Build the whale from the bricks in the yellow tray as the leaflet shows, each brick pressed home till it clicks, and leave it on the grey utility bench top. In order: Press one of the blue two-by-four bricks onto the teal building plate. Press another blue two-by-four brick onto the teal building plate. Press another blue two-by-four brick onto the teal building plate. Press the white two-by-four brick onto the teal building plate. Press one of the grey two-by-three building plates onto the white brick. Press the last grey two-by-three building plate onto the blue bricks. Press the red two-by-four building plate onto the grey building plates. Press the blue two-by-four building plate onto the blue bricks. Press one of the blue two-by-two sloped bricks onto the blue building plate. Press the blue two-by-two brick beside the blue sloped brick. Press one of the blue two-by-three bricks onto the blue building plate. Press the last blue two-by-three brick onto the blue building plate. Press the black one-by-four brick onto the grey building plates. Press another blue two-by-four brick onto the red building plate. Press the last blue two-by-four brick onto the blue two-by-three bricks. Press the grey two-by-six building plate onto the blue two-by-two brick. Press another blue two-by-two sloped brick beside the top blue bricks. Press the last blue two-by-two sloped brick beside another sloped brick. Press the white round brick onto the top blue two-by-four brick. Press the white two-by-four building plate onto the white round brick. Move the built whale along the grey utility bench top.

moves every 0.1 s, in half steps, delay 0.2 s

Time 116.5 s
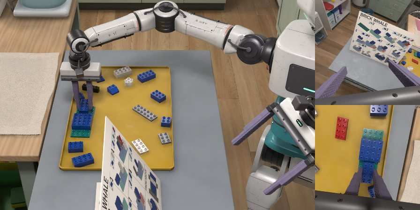C538 R433789608500600500400500503031e502713633 L550718466436576493454470584128e662696465

R500506500
R500508500
R500514500
R500520500
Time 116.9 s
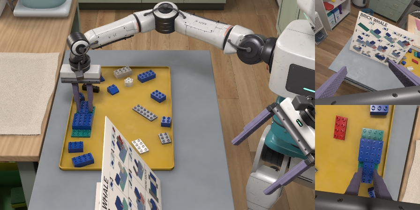C538 R433791607500600500400500503031e502713633 L550717466436576493454470584128e662696465

R500528500
R500534500
R500534500502500499500
R500528500
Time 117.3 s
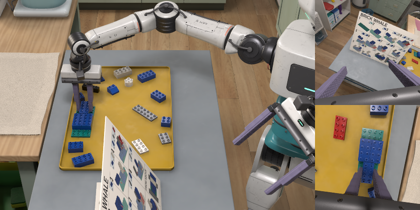C538 R433791607499600500400499503031e502713633 L551717466435576493455470584128e662695465

R500516500
R500504500
R500500500
hold
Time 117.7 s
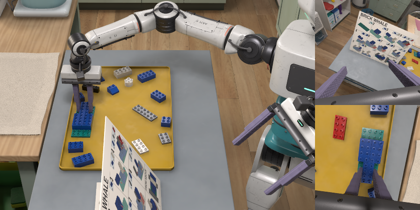C538 R433792607499600500400499503030e502713633 L550718466436576493454470584128e662696465

hold
hold
R500500500500500500510
R500500500500500500507
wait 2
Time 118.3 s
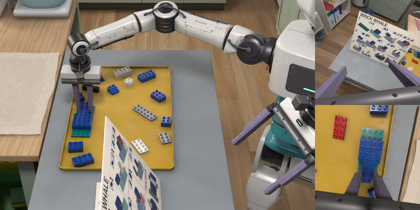C538 R432792607500600500400500503030e502713633 L550717466436576493454470584128e662696465

R502498499
R500488500
R500476500
R501476502
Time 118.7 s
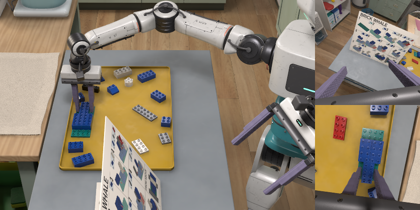C538 R433791607500600500400500503037e502713633 L550717466436576493454470584128e662696465

R504482507500498500500
R513490527500492500500
R525496555500484500538
R541498583499478498500
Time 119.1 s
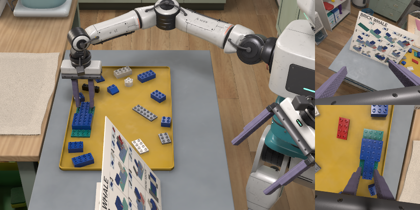C538 R433786609500600500400500501037e503711634 L550718466436576493454470584128e662696465

R551500605499472498500
R557500614500470500500
R557502614502468499500e557470549
R557502614501468497500
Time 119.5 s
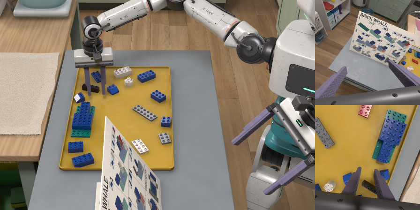C538 R443786629499600500402499482050e512697642 L550718466436576493454470584128e662696465

R556502612501468497500
R553502609502470499500
R548502598502474499500
R533502567501482497500
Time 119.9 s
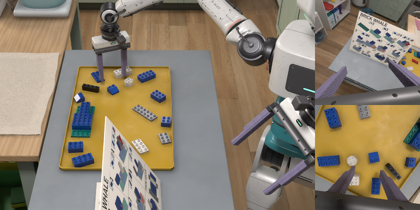C538 R455787653499600500409499459075e524692652 L550717466436576493455470584128e662696465

R517500537501490497500
R507500514
hold
hold
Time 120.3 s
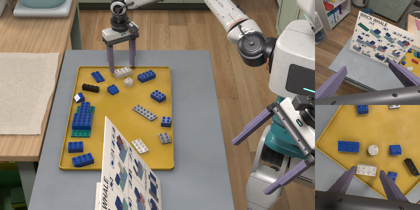C538 R462787666500600499414500448075e531692657 L550717466436576493454470584128e662696465

hold
R500506500
R500512500
R500514500
R500516500
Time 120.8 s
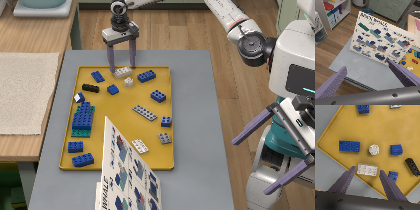C538 R462787667501600500414501449075e531692657 L550717466436576493454470584128e662696465

R500516500
R500516500
R500512500
R500508500501498502460
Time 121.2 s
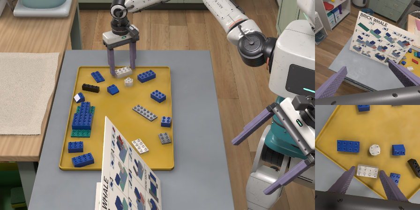C538 R462791667501600500414501449075e530694657 L550717466436576493454470584128e662696465

R500504500501498502460
R500502500500500500460
hold
R500502500
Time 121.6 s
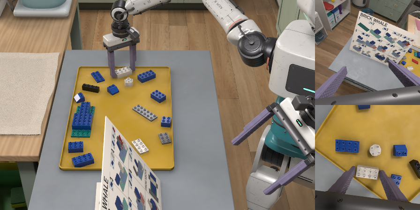C538 R462793667500600500415500448075e530694658 L550717466436576493454470584128e662696465

hold
R500500500500500500460
R500500500500500500490
R500500500500500500490
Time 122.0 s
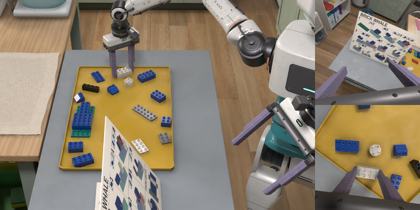C538 R462793667500600500415500448062e530695657 L550718466436576493454470584128e662696465

R500500500500500500490
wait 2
R499484498
R498468494500502500500
R490460471500506500500
R481462443500510500500
R471476414500516500500
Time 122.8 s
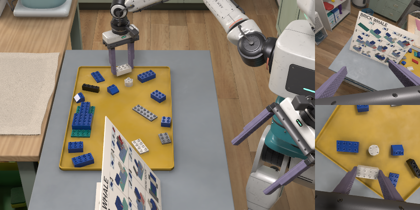C538 R462789665500600500414500449062e530693657 L550717466436576492454470584128e662696465

R463492390498520501500
R460500382498522501500
R460502382500522500500
R460500382500522500500e452522465
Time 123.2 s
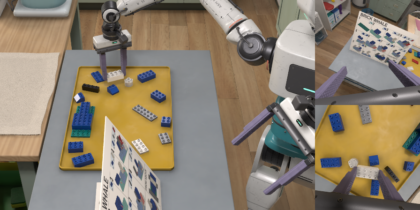C538 R454784644500600500408500461062e525689652 L550718466436576492454470584128e662696465

R460500382498522501500
R460500382498522501500
R460502382498520501500
R459502385498520501500
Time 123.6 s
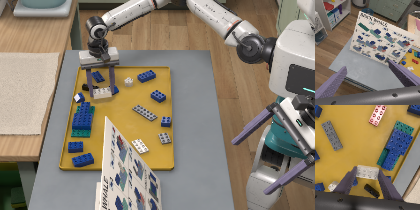C538 R446784618501600501403501477062e514693643 L550717466436576492454470584128e662695465

R461500391499520503500e453610459
R463500397499520503500e454650442
R462498400499520503500e461638409
R472500422501514502500e473582410
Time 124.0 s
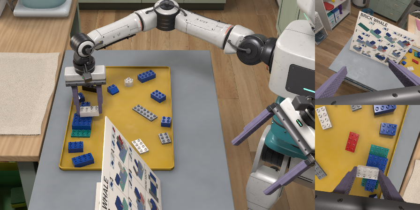C538 R437785594501600500400501493062e503711633 L550718466436576492454470584128e662696465

R482494445499506503500e485536438
R491494475499504503500
R496496493
hold
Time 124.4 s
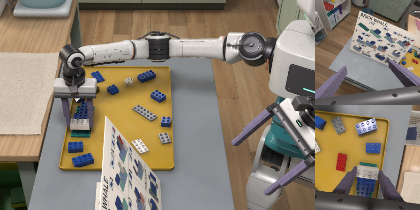C538 R432785579501600500400501502062e496731616 L550718466436576493454470584128e662696465

hold
R500506500500496500500
R502514499
R502518499500498500500
R500516500
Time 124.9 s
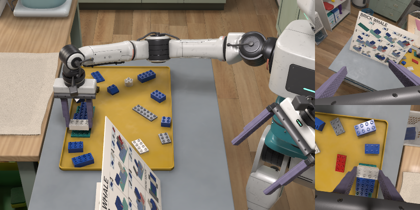C538 R432785579500600500400500502062e496732615 L550718466436576493454470584128e662696465

R499516503
R501514504
R499510503
R500508500
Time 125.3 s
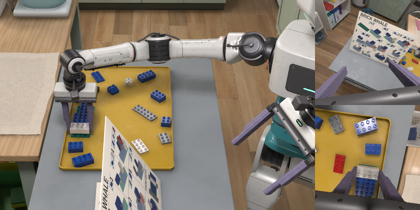C538 R432789579500600500400500501062e496733616 L550718466436576493454470584128e662696465

R502508499
R500508500
R500514500
R500522500
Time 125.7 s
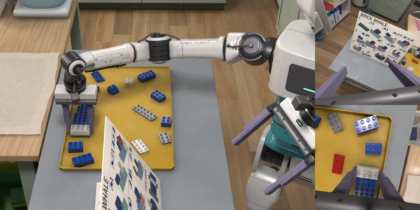C538 R432791579500600500400500501062e497733617 L550718466436576493454470584128e662696465

R500528500
R500534500
R500534500
R500528500
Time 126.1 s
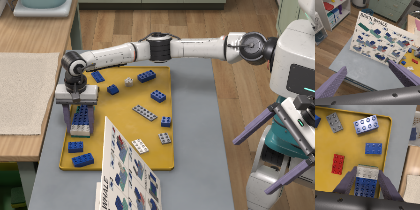C538 R432791579499600499400499501062e497733617 L551717466435576493455470584128e662696465

R500516500
R500504500
R500502500
hold
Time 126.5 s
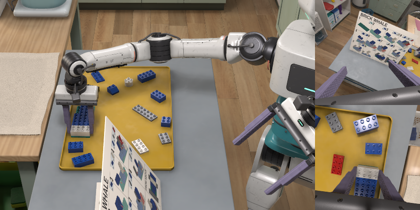C538 R432792579499600500400499501062e497733617 L550718466436576493454470584128e662696465

hold
hold
R500494500
R500488500502502499500
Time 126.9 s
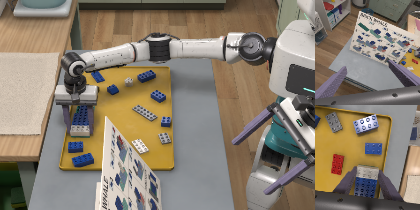C538 R432791579500600500400500501062e497733617 L550717466436576493454470584128e662696465

R501490497
R499496496
R499502498
R497506499
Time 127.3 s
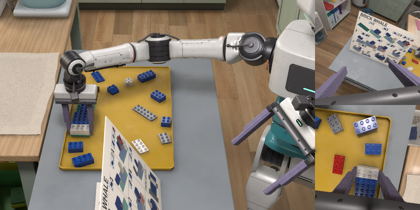C538 R432790579500600500400500502062e496733616 L550717466436576493454470584128e662696465

R500508500
R500508500
R500512500
R500516500
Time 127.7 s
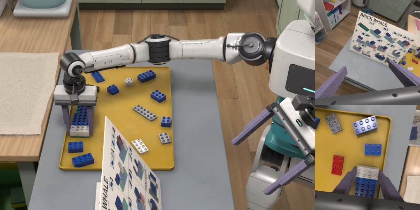C538 R432791579500600500400500502062e496733615 L550717466436576493454470584128e662696465

R501522502
R500528500
R500530500
R500528500
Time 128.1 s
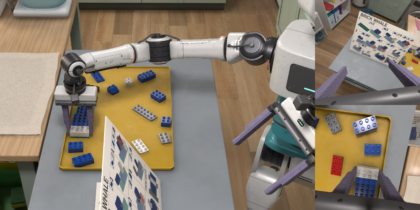C538 R432792579499600500400499502062e497733616 L550717466435576493455470584128e662695465

R500516500
R500504500
R501500502
hold
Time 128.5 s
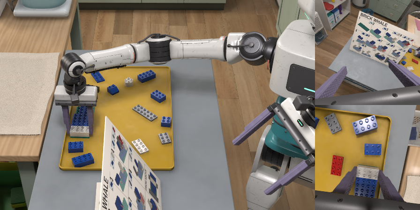C538 R432792579500600500400500502062e497733616 L550718466436576493454470584128e662696465

hold
hold
R500494500
R500488500
R501490497
